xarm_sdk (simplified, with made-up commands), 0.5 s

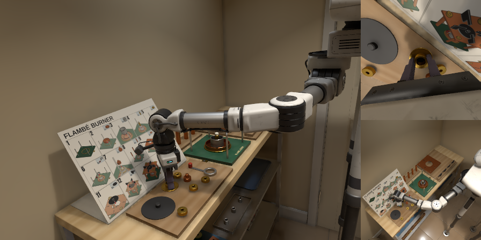R 643 488 29, 0 0 -100, 76 -65 0, 31. Base. Camera 176 1033 482, 56 -77 -31, -82 -56 -10
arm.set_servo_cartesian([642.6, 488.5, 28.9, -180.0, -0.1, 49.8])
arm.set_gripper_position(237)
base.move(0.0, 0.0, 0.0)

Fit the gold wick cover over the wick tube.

arm.set_servo_cartesian([641.3, 447.4, 83.7, -180.0, -0.1, 49.8])
arm.set_gripper_position(3)
base.move(0.1, 0.0, 0.0)
